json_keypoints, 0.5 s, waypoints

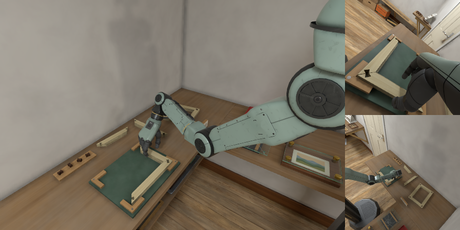R 639 -31 60, 0 -1 -100, -9 100 -1, 38, tips 19 17 149, 19 95 150, 8 53 85, -13 50 75. Base. Camera 88 414 720, 57 -62 -54, -73 -68 1
{"arm": {"points": [639.0, -30.3, 179.5, 641.8, -60.1, 59.7, 636.4, -2.2, 59.3], "thumb": [19.2, 17.2, 148.7], "index": [19.0, 95.5, 149.7], "middle": [8.3, 53.4, 84.5], "ring": [-13.4, 49.6, 75.5]}, "base": [0.0, 0.0, 0.000]}

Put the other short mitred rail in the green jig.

{"arm": {"points": [653.3, -26.0, 195.5, 652.4, -53.9, 75.5, 654.5, 2.0, 75.6], "thumb": [19.3, 17.8, 148.8], "index": [18.8, 93.8, 150.0], "middle": [8.3, 52.4, 89.5], "ring": [-13.4, 48.6, 79.5]}, "base": [-0.1, 0.0, 0.000]}
